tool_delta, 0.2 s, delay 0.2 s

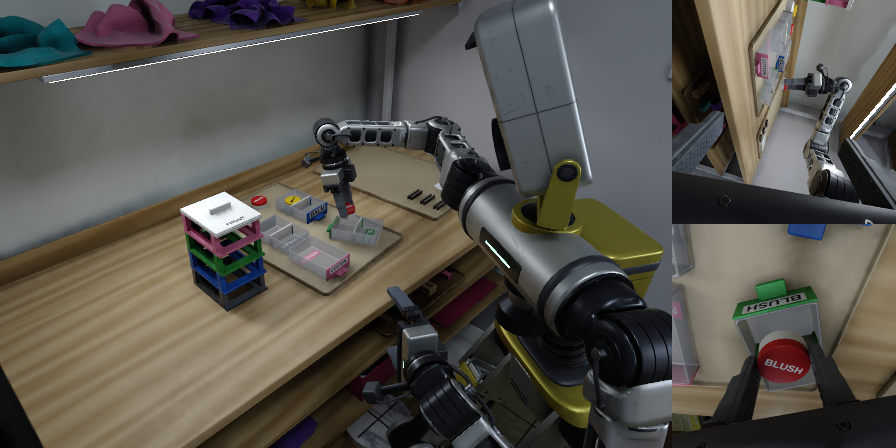R 32 653 1128, 25 97 -8, 29 0 96, 46. L 105 592 629, -24 17 96, -4 -99 17, 110. Base. Camera 738, 0 53 85, 100 -1 0

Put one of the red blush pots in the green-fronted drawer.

R512500546500501500498 L500500500 B500500500
